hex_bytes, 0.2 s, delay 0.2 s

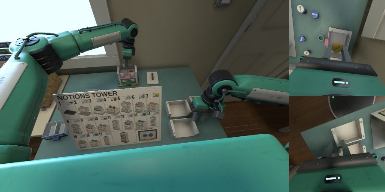R 256 473 207, -3 98 -19, -100 -2 5, 30. L -118 430 557, -21 98 -3, -11 1 99, 32. Base. Head -6 54. Camera 588, 0 81 58, 100 0 0

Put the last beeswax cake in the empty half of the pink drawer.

8027F582D7FC8067C3B9D7FF8057FF809804808BD7800800800800800
